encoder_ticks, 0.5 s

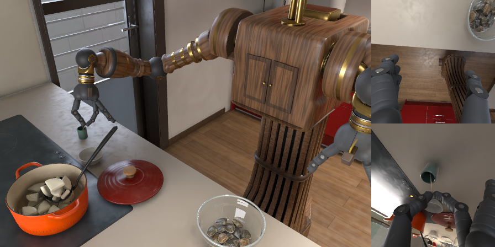R joints 24 54 90 -113 95 20, 579 -495 74, 32 23 -92, -92 30 -24, 0, tips 0 -10 145, 23 98 133, 0 7 146, -23 98 133. L joints -9 142 120 -45 59 -69, 436 370 227, 0 0 -100, 0 -100 0, 126, tips 0 76 145, 23 -74 147, 0 -74 147, -23 -74 147. Torso joints 684. Camera 1069 486 718, -61 -58 -53, -69 72 0
2326,2657,3077,761,3133,2270,0,0,-10,145,23,98,133,0,7,146,-23,98,133,1949,3663,3410,1532,2717,1261,126,0,76,145,23,-74,147,0,-74,147,-23,-74,147,684

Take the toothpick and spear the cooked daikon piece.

2435,2592,3087,720,3232,2343,0,0,-8,144,23,92,137,0,3,144,-23,97,135,1946,3665,3407,1534,2717,1259,126,0,76,145,23,-74,147,0,-74,147,-23,-74,147,684
